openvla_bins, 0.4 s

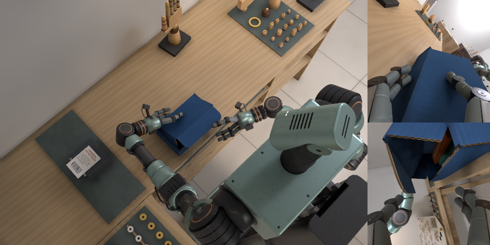R 135 34 1374, -91 40 9, 25 39 89, 103, tips 0 -60 145, 12 60 147, -12 61 147. L -41 -37 1433, 77 -35 53, 60 13 -79, 70, tips 0 44 145, 12 -43 147, -12 -43 147. Base. Camera 1402, -1 -37 -93

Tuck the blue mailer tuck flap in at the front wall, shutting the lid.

92 151 126 132 118 129 162 128 132 128 128 123 128 128 123 128 128 128 128 128 128 128 140 128 128 128 128 128 128 128 128 128 128 128 128
